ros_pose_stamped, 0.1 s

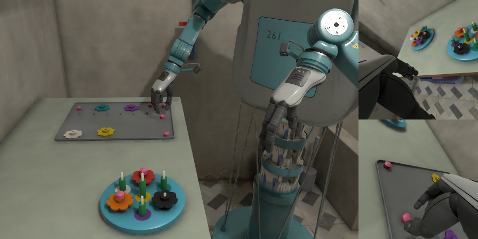R 228 -390 824, 0 0 -100, 100 -3 0, 15, tips 16 25 125, 16 68 126, 6 43 74. L 388 132 990, 0 0 -100, -100 0 0, 96, tips 15 12 123, 21 -106 124, 4 -106 125. Base. Camera 931 357 1290, -65 -61 -44, -69 72 2
right_pose: {position: {x: 0.2276, y: -0.3901, z: 0.8239}, orientation: {x: -0.717, y: -0.697, z: -0.001, w: 0.001}}
right_gripper: {position: 0.0153}
right_thumb: {thumb_x: 0.0156, thumb_y: 0.0253, thumb_z: 0.1246}
right_index: {index_x: 0.0156, index_y: 0.0683, index_z: 0.1255}
right_middle: {middle_x: 0.0062, middle_y: 0.0431, middle_z: 0.0737}
left_pose: {position: {x: 0.3878, y: 0.1318, z: 0.9905}, orientation: {x: 0.708, y: -0.707, z: 0.000, w: 0.000}}
left_gripper: {position: 0.0960}
left_thumb: {thumb_x: 0.0152, thumb_y: 0.0120, thumb_z: 0.1231}
left_index: {index_x: 0.0212, index_y: -0.1057, index_z: 0.1242}
left_middle: {middle_x: 0.0041, middle_y: -0.1062, middle_z: 0.1253}
base: {forward: 0.0000, left: 0.0000, turn_left: 0.000}

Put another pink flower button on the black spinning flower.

right_pose: {position: {x: 0.2254, y: -0.3912, z: 0.8209}, orientation: {x: -0.718, y: -0.696, z: 0.001, w: 0.001}}
right_gripper: {position: 0.0159}
right_thumb: {thumb_x: 0.0157, thumb_y: 0.0253, thumb_z: 0.1246}
right_index: {index_x: 0.0155, index_y: 0.0683, index_z: 0.1255}
right_middle: {middle_x: 0.0062, middle_y: 0.0432, middle_z: 0.0730}
left_pose: {position: {x: 0.3880, y: 0.1317, z: 0.9905}, orientation: {x: 0.707, y: -0.707, z: 0.000, w: 0.000}}
base: {forward: 0.0000, left: -0.0001, turn_left: 0.000}
